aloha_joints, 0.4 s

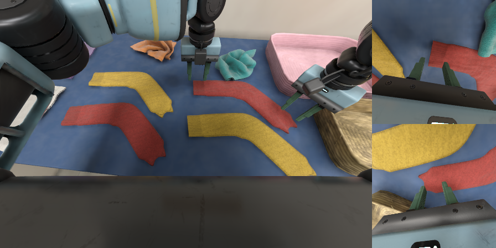R joints 143 70 -104 123 -82 89 -74, 432 -329 61, 0 1 -100, 81 59 1, 40. L joints 135 -2 -101 60 106 -86 59, 586 -41 62, 0 0 -100, -2 -100 0, 45. Torso joints 292. Base. Head 0 61. Camera 214 0 374, 48 0 -88, 0 -100 0
[2.362, -0.035, -1.767, 1.043, 1.845, -1.496, 1.032, 0.41, 2.504, 1.218, -1.817, 2.144, -1.438, 1.561, -1.290, 0.36, 0.292, 0.000, 0.000, 0.000, 0.001, 1.066]

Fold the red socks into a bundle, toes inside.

[2.299, -0.045, -1.789, 1.019, 1.806, -1.452, 1.019, 0.41, 2.462, 1.213, -1.886, 2.147, -1.506, 1.476, -1.287, 0.36, 0.293, 0.000, 0.000, 0.000, 0.001, 1.065]
